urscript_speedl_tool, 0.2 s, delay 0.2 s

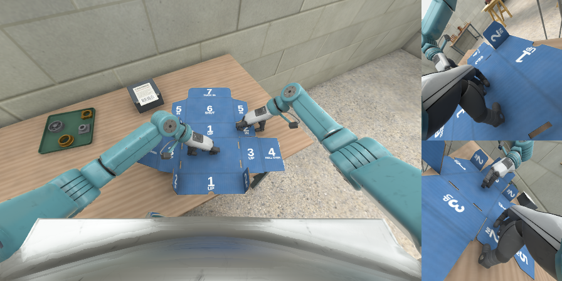R 159 593 389, -8 100 0, -100 -8 -2, 30, tips 16 15 108, 16 77 108, 6 43 74. L -29 596 281, 1 100 1, -100 1 -2, 29, tips 16 -17 107, 16 -78 107, 6 -43 74. Base. Head 0 60. Camera 595, 0 87 50, 100 0 0

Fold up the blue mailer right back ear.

speedl(in_tool([0.000, 0.061, -0.093, 0.00, 0.00, 0.00]), a=5) # right
rq_move(180) # right
set_thumb([-0.002, 0.003, -0.005]) # right
set_index([0.000, 0.000, 0.000]) # right
set_middle([0.000, 0.000, 0.000]) # right
speedl(in_tool([0.000, 0.000, 0.000, 0.00, 0.00, 0.00]), a=5) # left
rq_move(169) # left
set_thumb([0.000, 0.000, 0.000]) # left
set_index([0.000, 0.000, 0.000]) # left
set_middle([0.000, 0.000, 0.000]) # left
set_base([0.000, 0.000, 0.00])
set_head([0.00, 0.00])
